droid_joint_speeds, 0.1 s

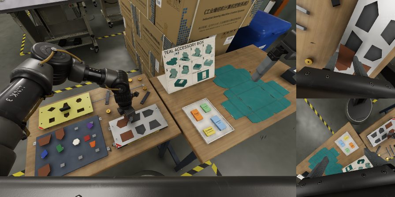R joints -14 141 27 128 -58 39 158, 383 -363 484, 0 0 -100, 0 100 0, 110. L joints 83 10 -125 88 -54 -6 -65, 488 116 53, -1 0 -100, -80 -60 0, 45. Torso joints 865. Base. Head 0 54. Camera 123 0 743, 58 0 -81, 0 -100 0

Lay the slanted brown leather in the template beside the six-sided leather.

[0.00, 0.01, 0.01, 0.01, 0.00, 0.00, 0.02, 0.00, -0.11, -0.26, -0.02, -0.31, 0.01, 0.04, -0.51, 0.63, 0.000, 0.000, 0.000, 0.00, 0.00, 0.00]
